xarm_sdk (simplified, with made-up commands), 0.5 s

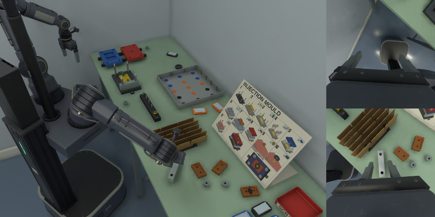R 97 -674 129, 52 16 -84, 30 -95 0, 43. L 329 259 161, 0 0 -100, 0 -100 0, 110. Base. Camera -502 -1065 1058, 59 44 -67, 60 -80 0
right.set_servo_cartesian([96.5, -673.7, 129.0, 180.0, -32.9, 17.7])
right.set_gripper_position(330)
left.set_servo_cartesian([329.4, 258.8, 160.8, -180.0, 0.0, 0.0])
left.set_gripper_position(850)
base.move(0.0, 0.0, 0.0)

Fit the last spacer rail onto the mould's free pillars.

right.set_servo_cartesian([129.4, -662.9, 125.7, 180.1, -4.2, 18.1])
right.set_gripper_position(354)
left.set_servo_cartesian([330.2, 258.7, 160.5, -180.0, 0.1, 0.0])
